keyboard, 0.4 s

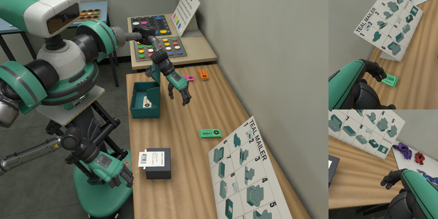R -178 692 368, 4 100 -2, 92 -4 -38, 70, tips 15 4 124, 24 89 125, 6 89 125, -10 40 66, -21 39 59. L 49 693 767, 5 100 -3, -79 6 61, 58, tips 15 -10 124, 24 -83 125, 7 -83 126, -10 -40 67, -21 -39 60. Base. Camera 1706, -2 70 71, 100 3 0

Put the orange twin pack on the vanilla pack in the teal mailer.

R> x1 L> d32 f20 w77 q7 j1 z30 thumb -1 15 -1 index 0 -15 0 middle -1 -15 -1
